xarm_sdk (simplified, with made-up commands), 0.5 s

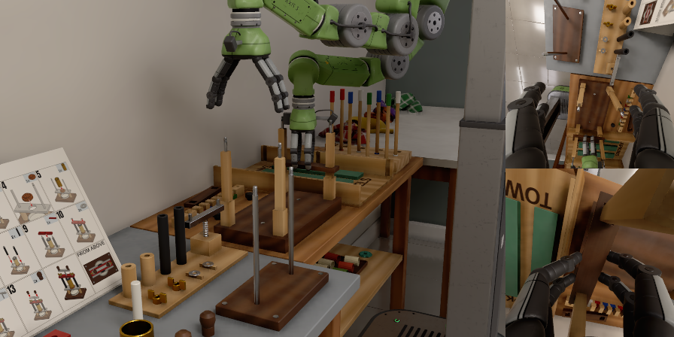R 312 274 886, 1 0 -100, -31 95 0, 33, tips 19 -17 146, 18 32 146, -18 19 146, -18 -30 146. L 253 668 1108, 0 0 -100, 99 11 0, 126, tips 18 74 147, 18 -74 147, -18 -74 147, -18 74 147. Base. Camera -353 1713 1301, 48 -84 -26, -87 -49 -2
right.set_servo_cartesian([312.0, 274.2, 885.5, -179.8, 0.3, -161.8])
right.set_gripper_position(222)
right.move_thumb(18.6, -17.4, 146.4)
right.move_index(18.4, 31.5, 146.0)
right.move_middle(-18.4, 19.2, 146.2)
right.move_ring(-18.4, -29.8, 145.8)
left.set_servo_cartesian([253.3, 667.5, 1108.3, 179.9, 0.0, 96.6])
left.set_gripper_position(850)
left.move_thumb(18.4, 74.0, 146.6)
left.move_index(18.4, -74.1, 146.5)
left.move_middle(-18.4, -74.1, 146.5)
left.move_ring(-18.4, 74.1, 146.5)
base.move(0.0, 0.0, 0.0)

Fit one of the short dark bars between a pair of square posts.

right.set_servo_cartesian([312.0, 274.3, 867.2, -180.1, 0.5, -161.8])
right.set_gripper_position(189)
right.move_thumb(18.6, -17.0, 145.9)
right.move_index(18.4, 30.4, 145.5)
right.move_middle(-18.4, 18.3, 145.8)
right.move_ring(-18.4, -28.8, 145.3)
left.set_servo_cartesian([253.3, 667.7, 1108.1, 180.0, 0.0, 96.6])
base.move(0.0, 0.2, 0.0)
